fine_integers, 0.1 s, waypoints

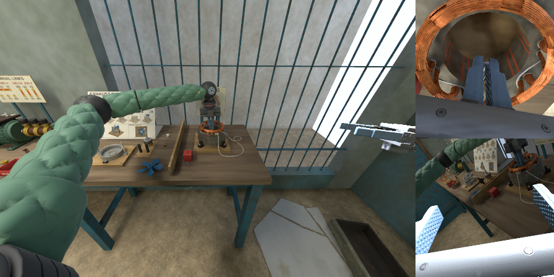R 603 -255 303, 20 98 -7, 93 -21 -29, 110. L 825 232 110, -9 -14 -99, 33 -94 10, 5. Camera 137 37 492, 80 26 -54, 31 -95 1
60274,-25454,30250,-15181,-9045,-11085,11000,82503,23247,10963,29720,4907,-1761,500

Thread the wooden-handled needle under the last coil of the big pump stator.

60254,-25433,30268,-15169,-9050,-11091,11000,80454,22603,10986,29815,4743,-1812,36
